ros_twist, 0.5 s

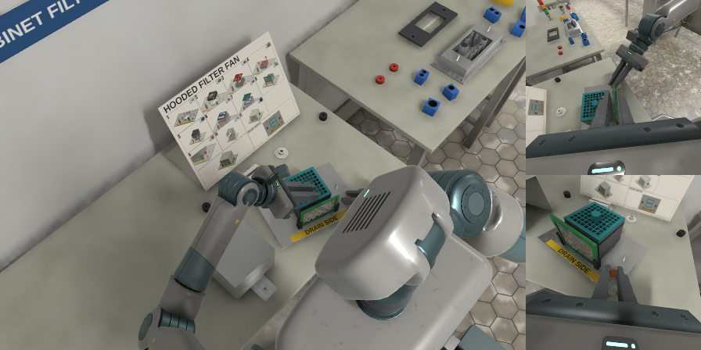R 325 -415 34, 72 15 -68, 21 -98 1, 16. L 365 -278 190, -24 -72 -65, -95 31 0, 14. Camera 16 247 1273, 37 -37 -85, -72 -70 -1

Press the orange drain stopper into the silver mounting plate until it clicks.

right_twist: {linear: {x: -0.003, y: 0.001, z: 0.000}, angular: {x: 0.01, y: 0.02, z: 0.00}}
right_gripper: {position: 0.000}
left_twist: {linear: {x: 0.000, y: 0.000, z: 0.000}, angular: {x: 0.00, y: 0.00, z: 0.00}}
left_gripper: {position: 0.014}
